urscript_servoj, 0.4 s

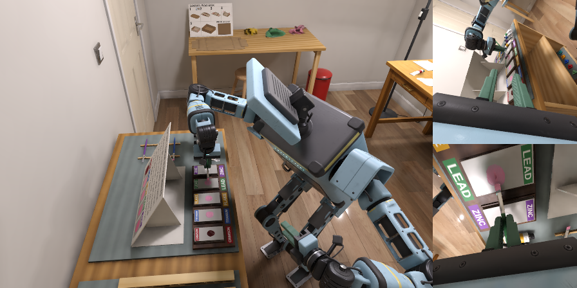R joints 142 55 -97 127 -78 100 11, 405 -259 84, -9 -16 -98, 87 -49 0, 8. L joints 71 72 -24 114 -29 71 -149, 416 230 191, -13 -97 -21, -12 22 -97, 28. Torso joints 256. Base. Camera 887 565 972, -42 -65 -63, -83 55 -1
servoj([2.4719, 0.9540, -1.6897, 2.2154, -1.3535, 1.7446, 0.1988]) # right
rq_move(237) # right
servoj([1.2321, 1.2532, -0.4230, 1.9954, -0.4983, 1.2381, -2.6024]) # left
rq_move(190) # left
set_torso([0.256])
set_base([0.000, 0.000, 0.0000])

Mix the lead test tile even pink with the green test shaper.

servoj([2.4583, 0.8756, -1.6814, 2.1542, -1.3496, 1.7392, 0.2150]) # right
rq_move(243) # right
servoj([1.2341, 1.2542, -0.4218, 1.9981, -0.4978, 1.2367, -2.6002]) # left
